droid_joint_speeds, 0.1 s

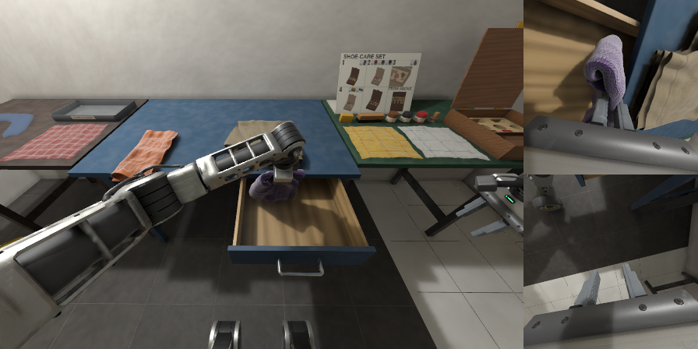R joints 93 97 -103 102 -93 76 -84, 338 -512 862, 9 0 -100, 100 0 9, 40. L joints 62 -1 -69 73 -144 91 154, 523 -57 833, 37 0 -93, 93 0 37, 11. Torso joints 370. Base. Head 0 45. Camera 121 0 1245, 71 0 -71, 0 -100 0

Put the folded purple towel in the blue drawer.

[0.00, 0.00, 0.00, 0.00, 0.00, 0.00, 0.00, 0.64, -0.03, -0.01, -0.02, 0.04, -0.03, 0.01, 0.05, 0.95, 0.000, 0.000, 0.000, 0.00, 0.00, 0.00]
